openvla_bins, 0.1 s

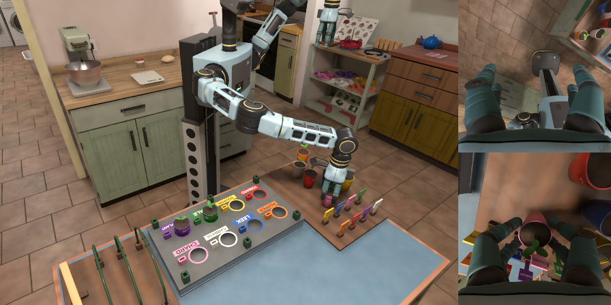R 358 146 1000, -1 82 57, 45 -50 74, 37, tips 18 -26 131, 19 27 131, -19 28 131, -19 -27 131. L 407 -472 1202, -1 82 57, -46 50 -73, 112, tips 19 66 131, 19 -66 131, -19 -66 131, -19 66 131. Base. Camera 753, 1 -82 -57

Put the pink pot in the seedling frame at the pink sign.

128 128 128 128 128 128 67 128 129 128 128 127 128 128 127 127 128 129 128 128 128 128 128 128 128 255 128 128 128 128 128 128 128 128 128 128 128 128 128 128 128
